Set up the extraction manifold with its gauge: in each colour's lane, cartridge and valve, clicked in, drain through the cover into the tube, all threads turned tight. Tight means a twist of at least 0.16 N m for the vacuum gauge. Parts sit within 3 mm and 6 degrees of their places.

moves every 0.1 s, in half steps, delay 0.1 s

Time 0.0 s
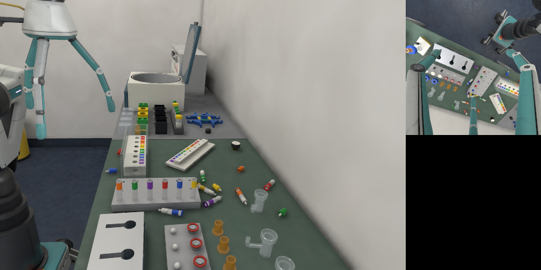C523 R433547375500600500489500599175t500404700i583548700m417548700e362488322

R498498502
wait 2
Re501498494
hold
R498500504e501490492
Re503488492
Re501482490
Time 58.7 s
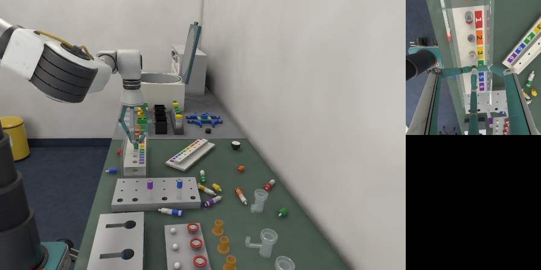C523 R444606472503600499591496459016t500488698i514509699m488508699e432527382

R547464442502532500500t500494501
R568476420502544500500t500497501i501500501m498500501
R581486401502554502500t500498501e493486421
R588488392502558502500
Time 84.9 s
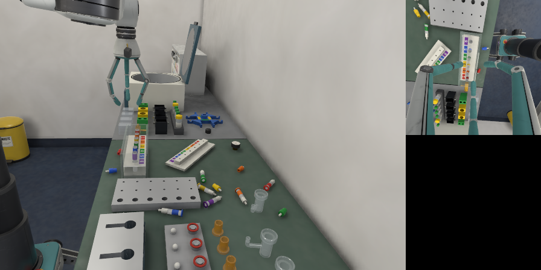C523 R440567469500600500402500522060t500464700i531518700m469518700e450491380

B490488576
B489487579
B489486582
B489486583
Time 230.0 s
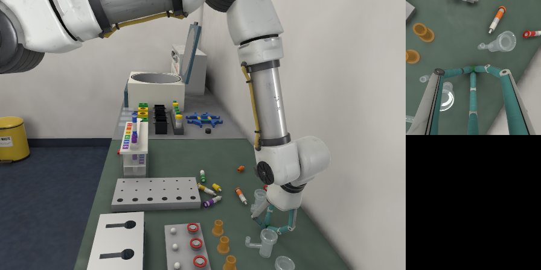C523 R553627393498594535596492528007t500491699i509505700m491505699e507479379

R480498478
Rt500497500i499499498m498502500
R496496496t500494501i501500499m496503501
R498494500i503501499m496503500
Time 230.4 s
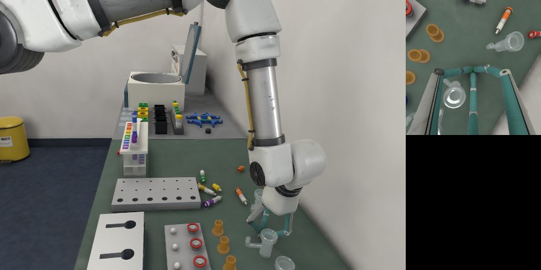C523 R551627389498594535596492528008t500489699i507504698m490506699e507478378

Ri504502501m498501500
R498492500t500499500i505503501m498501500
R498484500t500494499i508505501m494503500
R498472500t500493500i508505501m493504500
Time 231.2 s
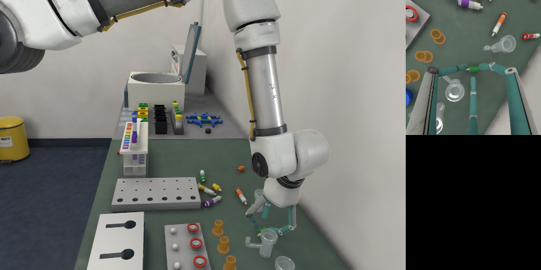C523 R550621389498594534596492528032t500478700i519511700m481511700e505473379

hold
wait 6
R498498502
hold
hold
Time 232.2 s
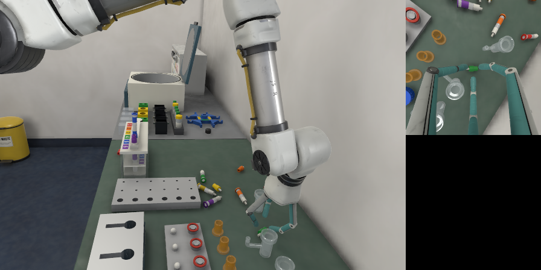C523 R551620389498594534596492528032t500477700i519511700m480511700e504472379

hold
R498498500498486496500
R498496500497470490500
R500494502493448483500
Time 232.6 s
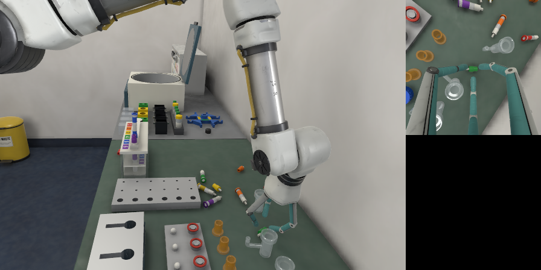C523 R551620390497594534594491532032t500477700i519511700m480511700e504472379

R500492504492430477500
R499490506492412475500
R499490506492398473500
R499490506490390473500
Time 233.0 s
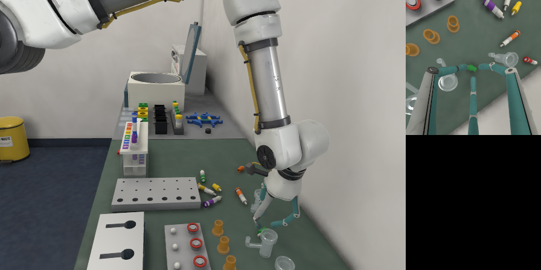C523 R551619390496596528570483569033t500477700i519511700m480511700e504471379

R501490506490386475500
R499488506492386477500
R499490506492384479500
R499490506494384481500
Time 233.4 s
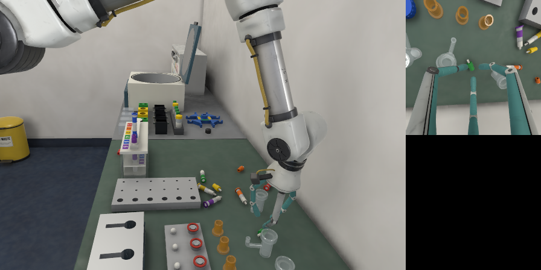C523 R551618391495598521517481597033t500477700i519511700m480511700e503469378

R499490506493384485500
R501490506493384487500
R501490506493384489500
R501490506495384493500
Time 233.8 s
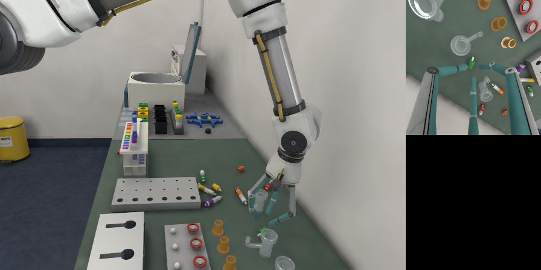C523 R552617391493599511441487580033t500477700i519511700m480511700e503468378

R500490504494384495500
R500490504496384498500
R499490506496384502500
R501490506496384504500
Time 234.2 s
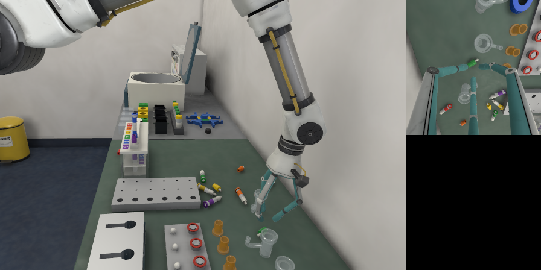C523 R552616392491600503405491531033t500477700i519511700m480511700e503469377

R501490506497384506500
R499490506497394508500e510524503
R500492504499406508500e510524503
R498504502499426508500
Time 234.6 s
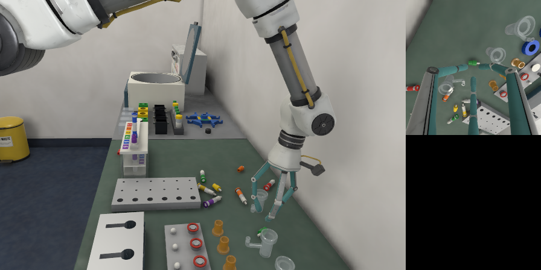C523 R552614393490599494408488464033t500477700i519511700m480511700e504471377

R500516502499444506500
R498532500500466504500
R498540500500482502500
R498530500
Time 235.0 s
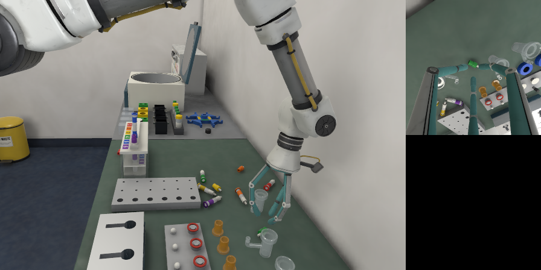C523 R552618393489599489429484431033t500477700i519511700m480511700e505474377

R498514498
R498502498
R496498498
hold
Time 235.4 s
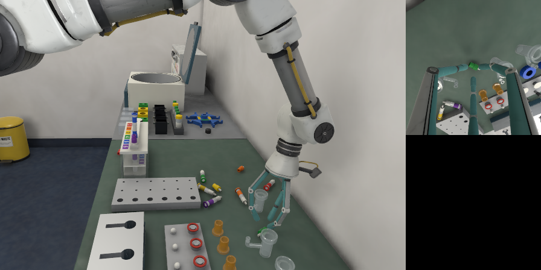C523 R552621393489599489430484430033t500477700i519511700m480511700e507478377

hold
hold
R498514498
R498530496
R498542496
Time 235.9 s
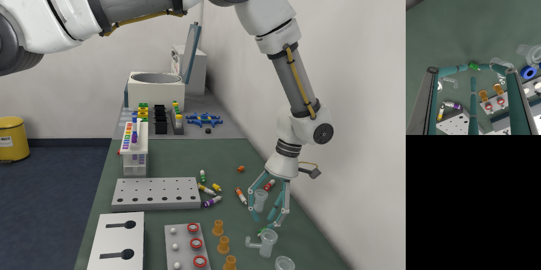C523 R552623393489599489430484430033t500477700i519511700m480511700e507478377

R500538498500502498500
R498526498
hold
hold
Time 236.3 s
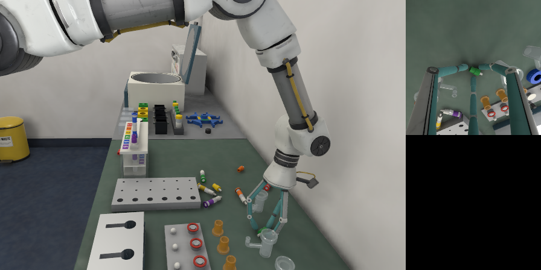C523 R553629393489599489430484431033t500477700i519511700m480511700e509483377

hold
Rt500506500i494497500m505497500
Rt500512500i489494500m510494500
Rt500512500m511494500
Rt500503499i495497498m505497498
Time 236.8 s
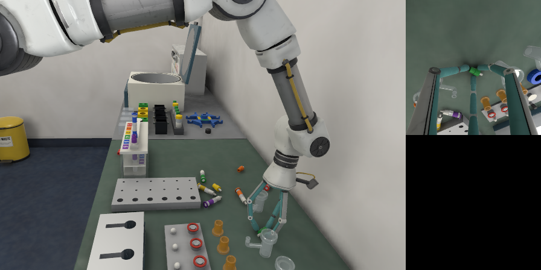C523 R553629392489599489430485431020t500484700i514508700m485509700e509484377

Rt500506496i488493494m511494494
Rt500512494i481489491m518490491
Rt500513495
Ri482491492
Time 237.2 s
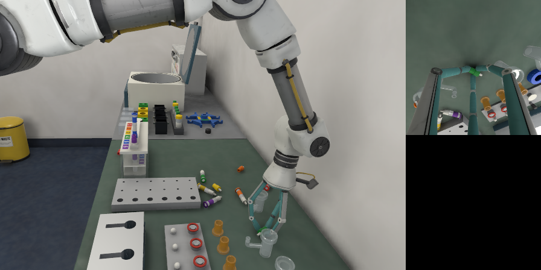C523 R553629392489599489430485431015t500487698i512506699m487506699e509484377

Rm518492493
hold
hold
R498474500
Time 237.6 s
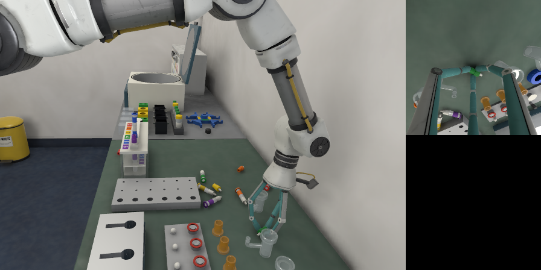C523 R553629392489599489430485431014t500488698i512506699m487507699e509484377

R498450500
R496420500500498500500
R489408505500494504500
R472414522501480512500
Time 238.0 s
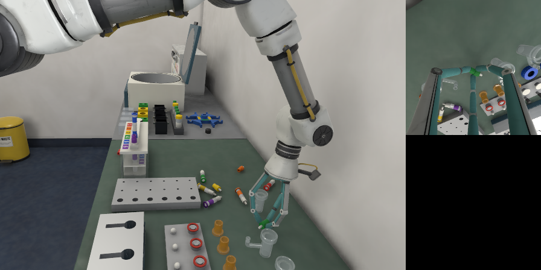C523 R552621393489599489430485430014t500488698i512506699m487507699e507478377

R452432542504464524500
R426452566509444537500
R410464584512430547500
R397470595517422552500
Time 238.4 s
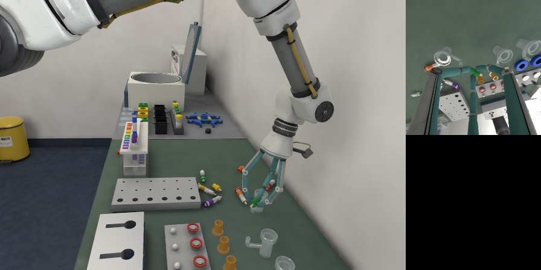C523 R543609401477597488451478416014t500488698i512506699m487507699e504472377

R393470599523420554500t500510497m519493493
R391470598531422557500
R389470596535424557500
R389472596541428558500
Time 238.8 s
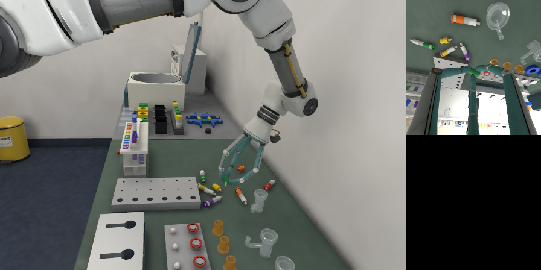C523 R523604418454587484503484401014t500488698i512506699m487507699e507480378

R389474598545432558500i481492492
R389474598551436561500
R389474596555440561500
R389474594559444560500
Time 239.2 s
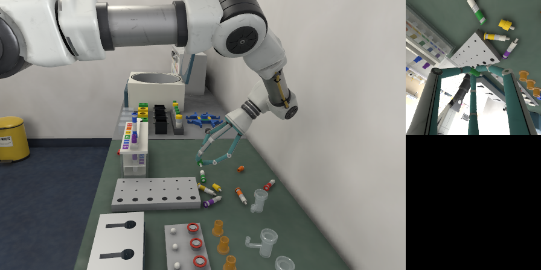C523 R505599433435574482540513409014t500488698i512507699m487507699e511497379

R387474594563450560500
R385474594567454560500
R383474594569458561500
R383474596573464559500
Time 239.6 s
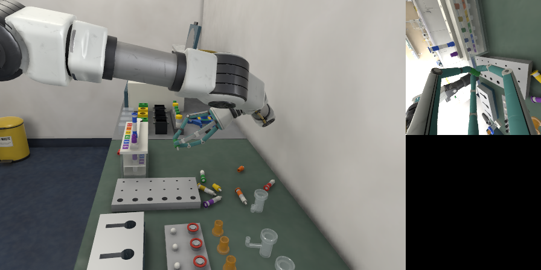C523 R482593452416550481551565444014t500488698i512507699m487507699e510525384

R383474594573468559500
R392476587571476555500
R401480575564482548500e426564586
R411492550547490534500e449540554
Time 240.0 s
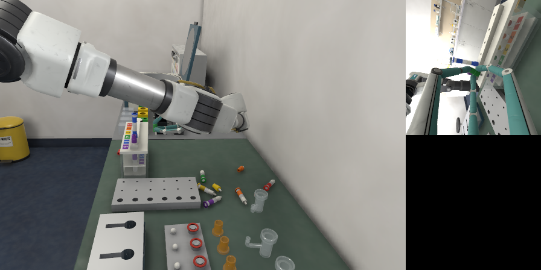C523 R465589467406530481533593482014t500488698i512507699m487507699e498547399

R420504523528494521500e472526522
R430512502513498511500
R443516491506500505500
R463510491
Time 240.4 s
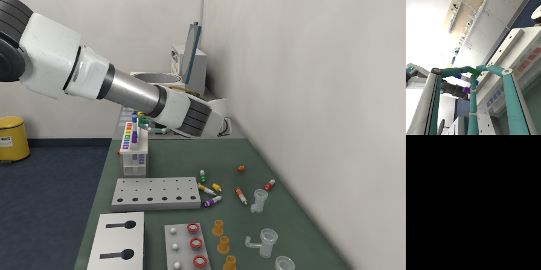C523 R449588474403518481517598505014t500488698i512507699m487507699e492552404

hold
R492498495500502500500i480492492m520493492
hold
hold
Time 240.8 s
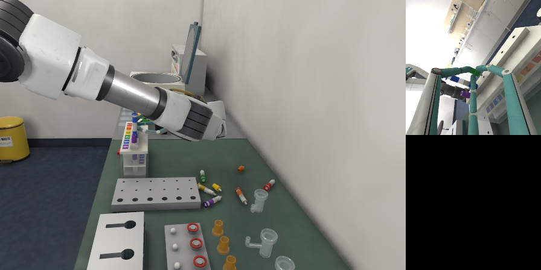C523 R445590474403517482517598505014t500488698i512507699m487507699e493553402

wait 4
R499500494
R499504494
R499508492
R497510494
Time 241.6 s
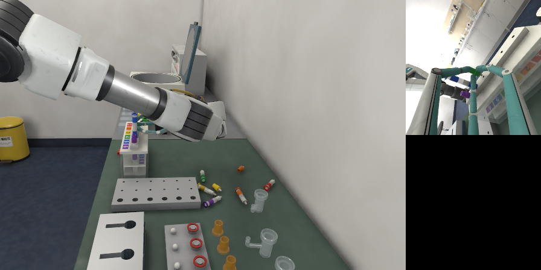C523 R446590473403517482517598505014t500488698i512507699m487507699e493554401

R497512494
R496512496
R498510496
R498506498
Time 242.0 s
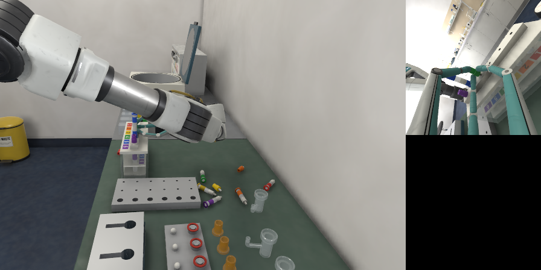C523 R446592473403517482517598505014t500488698i512507699m487507699e492555401

hold
hold
hold
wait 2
Rt500508497i479492491m521493492
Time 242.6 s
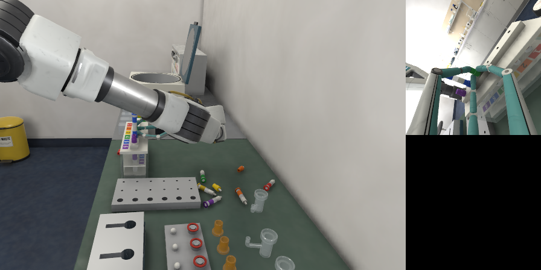C523 R446594473403517482517598505014t500488698i512507699m487507699e492555402

hold
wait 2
R496496496
R497496494
hold
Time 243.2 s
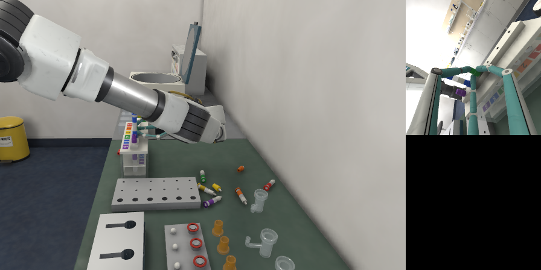C523 R446594473403517482517598505014t500488698i511507699m487507699e492555402

R499496494
hold
hold
Rt500505499i488495496m513496496
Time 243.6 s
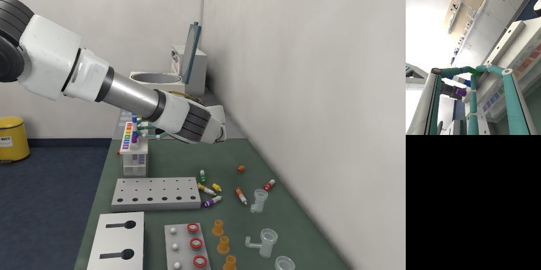C523 R446594473403517482517598505014t500488698i512507699m487507699e492555401

Rt500501500i498499500m502499500
Rt500499500i501500500m499500500
Rt500499500i501501500m499501500
Rt500498499i501501499m499501499
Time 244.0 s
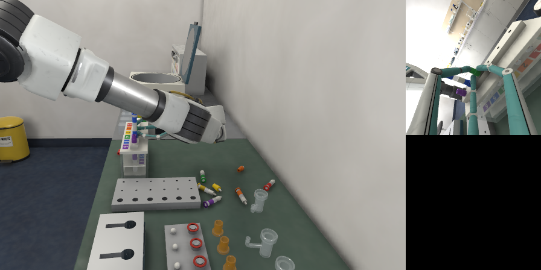C523 R446594473403517482517598505017t500487698i513508700m486508699e492555401

Rt500497500i501501500m498501500
Rt500496500i503502500m497502500
Ri503502500
Rt500497501i503502500m498501500
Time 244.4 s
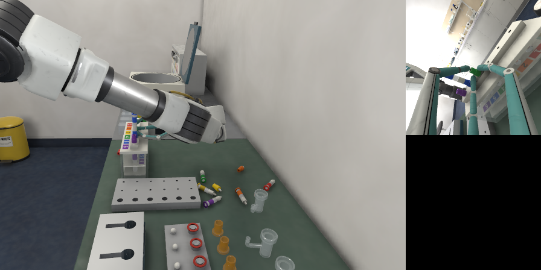C523 R446594473403517482517598505024t500483698i516509699m483510699e492555401

Rt500497501i502501500
R504494498t500497501
R524488500m499500500
R538476503t500498500i501500500m499501500
R544456504496500498500
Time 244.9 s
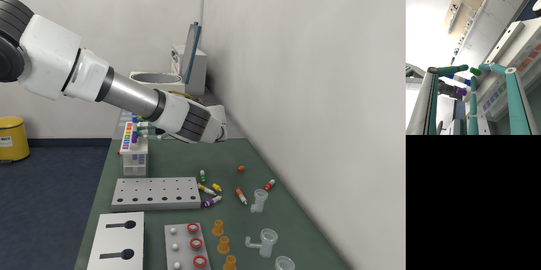C523 R447593473403517482517598505030t500479699i518511699m482510699e492555402

R538448499489502493500t500499500
R531458495475506486500
R527478488458512478500
R528496484439518468500
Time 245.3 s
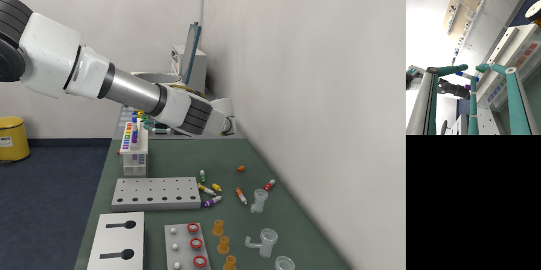C523 R455587474404520482520598498032t500478699i519511699m481511699e494550403

R532506481423526461500
R536512477410536454500
R540512476404544451500
R540514476404550451500
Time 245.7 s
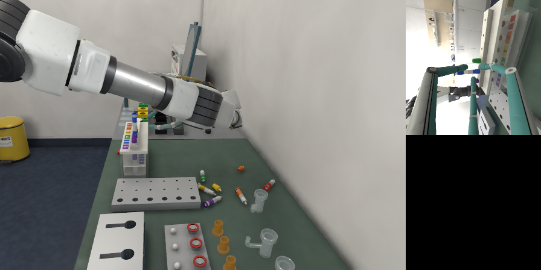C523 R460588472406531484535586462032t500478699i519511699m481511699e499543399

R540514478406554453500
R538514475408560453500
R540514476410566454500
R540514476412570454500
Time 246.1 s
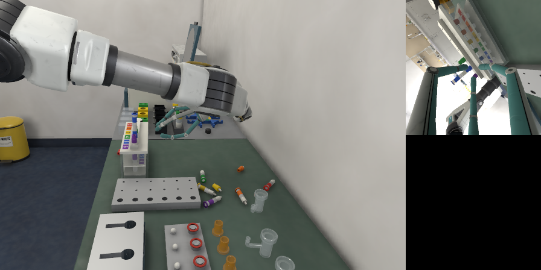C523 R468593469415551488531531410032t500478699i519511699m481511699e506532392

R540514476416574456500
R538516477420580457500
R538516477423584459500
R538516475429588459500
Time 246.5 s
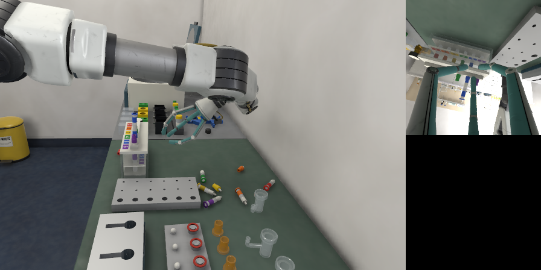C523 R476596466425566491496483402032t500478699i519511699m481511699e510521386

R538514477433592462500
R538516475437596462500
R538516477441598464500
R538516477447602465500
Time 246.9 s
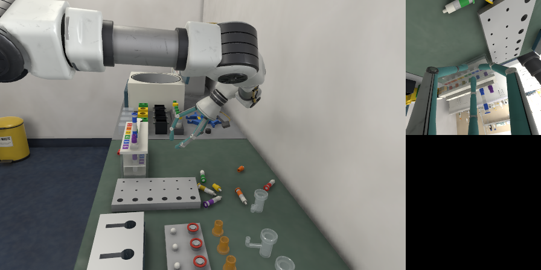C523 R485601462442581497436452440032t500478699i519511699m481511699e512510380

R536518477451604465500e502460480
R536516475457608468500
R536516475463610470500
R538518475467614471500
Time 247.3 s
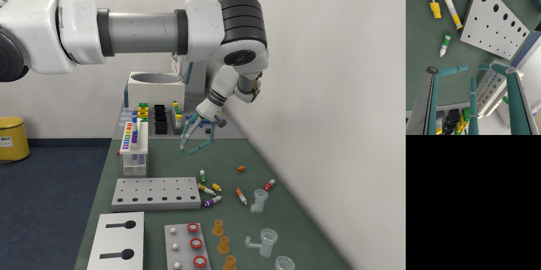C523 R493606459459591501409459504032t500478699i519511699m481511699e512500376

R536518477472614471500
R536518479478616474500
R536518479484614474500
R534518479490608477500
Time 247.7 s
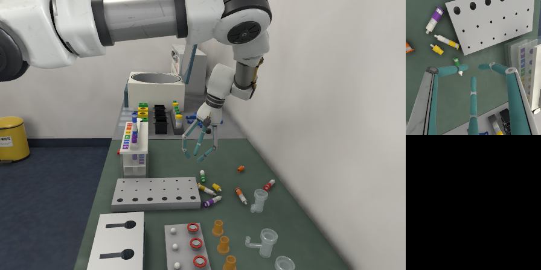C523 R501610455478597506429480568032t500478699i519511699m481511699e511490374

R528520480494596481500
R522526484499578486500
R515532489501556490500e499508516
R509542493501532494500
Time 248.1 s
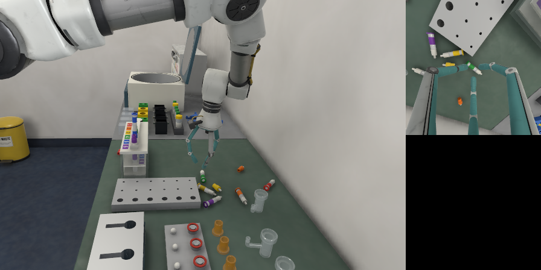C523 R507613453494599509473490596032t500478699i519511699m481511699e508483377

R504542496500516496500
R500528498
hold
hold
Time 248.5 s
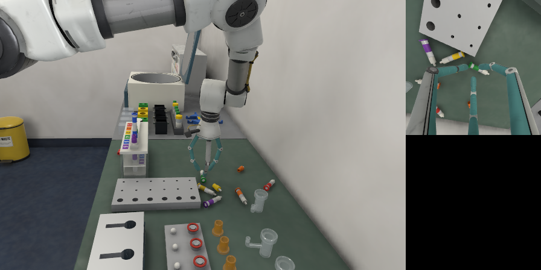C523 R510621452499600509492491599032t500478699i519511699m481511699e509486379

hold
hold
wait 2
R498510498
R498522498
